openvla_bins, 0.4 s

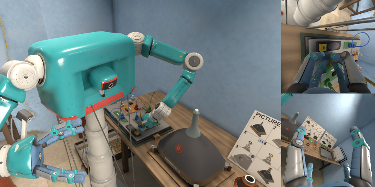R -132 123 408, 96 -6 27, 27 44 -85, 126, tips 0 -73 123, 72 0 123, 0 72 123, -72 0 123. L 1 195 1127, -53 51 68, -83 -46 -30, 0, tips 0 9 120, 6 0 119, 0 -4 118, -19 0 125. Base. Camera 801, 0 -88 -47

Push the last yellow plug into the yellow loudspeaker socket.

128 128 128 128 128 128 255 128 128 128 128 128 128 128 128 128 128 128 128 122 134 131 144 178 125 0 128 128 128 128 128 128 128 128 128 128 128 128 128 128 128
